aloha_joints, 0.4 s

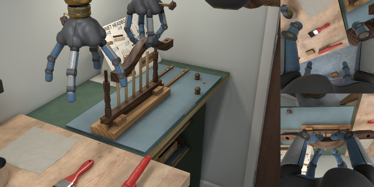R joints -71 95 88 103 85 91 124, 646 -15 339, 1 0 -100, 91 41 0, 41, tips 0 -31 178, 31 -2 177, -3 30 177, -31 3 177. L joints 54 102 -95 88 -78 85 -57, 746 382 350, 0 0 -100, 0 -100 0, 195, tips 0 110 179, 110 0 179, 0 -110 179, -110 0 179. Torso joints 455. Base. Camera 399 1294 777, 18 -88 -44, -98 -20 -1
[0.937, 1.783, -1.665, 1.535, -1.358, 1.485, -0.992, 1.00, 0.000, 0.110, 0.179, 0.110, 0.000, 0.179, 0.000, -0.110, 0.179, -0.110, 0.000, 0.179, -1.232, 1.651, 1.527, 1.790, 1.490, 1.588, 2.161, 0.21, 0.000, -0.031, 0.178, 0.031, -0.002, 0.177, -0.003, 0.030, 0.177, -0.031, 0.003, 0.177, 0.455, 0.000, 0.000, 0.000]

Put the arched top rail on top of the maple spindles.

[0.938, 1.783, -1.665, 1.537, -1.358, 1.485, -0.992, 1.00, 0.000, 0.110, 0.179, 0.110, 0.000, 0.179, 0.000, -0.110, 0.179, -0.110, 0.000, 0.179, -1.118, 1.685, 1.501, 1.670, 1.452, 1.620, 2.152, 0.14, 0.000, -0.023, 0.175, 0.021, 0.007, 0.173, 0.006, 0.020, 0.173, -0.021, -0.008, 0.173, 0.455, 0.000, 0.000, 0.000]
